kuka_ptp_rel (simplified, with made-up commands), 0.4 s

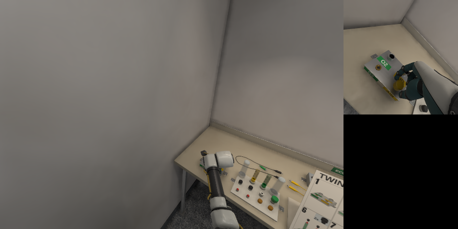R joints 35 -7 62 -22 -62 26, 632 -199 51, 0 0 -100, 94 -33 0, 9, tips -2 30 125, 31 64 125, 6 44 70, -10 42 62, -22 41 56. Torso joints 439. Base. Camera 83 10 719, 86 12 -49, 14 -99 0

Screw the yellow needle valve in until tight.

GRIP(0.0)
SET_thumb({thumb_x 15.4, thumb_y 9.3, thumb_z -1.4})
SET_index({index_x -8.0, index_y -12.0, index_z -4.3})
